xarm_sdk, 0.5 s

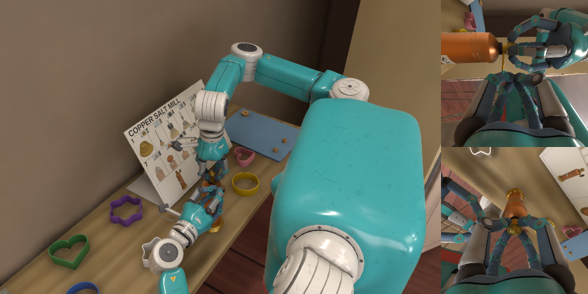R 336 -61 1024, 0 0 -100, -24 -97 0, 20, tips 0 -16 123, 16 0 123, 0 17 123, -17 0 123. L 302 -5 1020, -17 -98 9, 70 -5 71, 6, tips 0 10 123, 10 0 124, 0 -10 123, -9 0 123. Base. Camera 56 627 1697, 28 -74 -62, -93 -36 1
right.set_servo_cartesian([336.5, -61.3, 1023.8, 179.7, 0.0, -13.8])
right.set_gripper_position(132)
right.move_thumb(0.0, -16.2, 122.6)
right.move_index(16.2, 0.0, 122.7)
right.move_middle(0.0, 16.7, 122.7)
right.move_ring(-16.6, 0.0, 122.5)
left.set_servo_cartesian([302.2, -5.1, 1019.6, 82.8, 44.4, -14.6])
left.set_gripper_position(43)
left.move_thumb(0.0, 10.0, 122.8)
left.move_index(10.2, 0.0, 123.6)
left.move_middle(0.0, -9.7, 123.2)
left.move_ring(-9.4, 0.0, 123.1)
base.move(0.0, 0.0, 0.0)

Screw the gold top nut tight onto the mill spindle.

right.set_servo_cartesian([338.3, -61.4, 1024.6, 180.2, -0.2, -82.4])
right.set_gripper_position(32)
right.move_thumb(0.0, -5.9, 117.4)
right.move_index(1.5, 0.0, 115.1)
right.move_middle(0.0, 1.0, 114.7)
right.move_ring(-1.4, 0.0, 114.9)
left.set_servo_cartesian([302.1, -5.0, 1019.6, 82.8, 44.4, -14.6])
left.set_gripper_position(44)
left.move_index(10.1, 0.0, 123.6)
left.move_middle(0.0, -9.9, 123.3)
left.move_ring(-9.3, 0.0, 123.4)
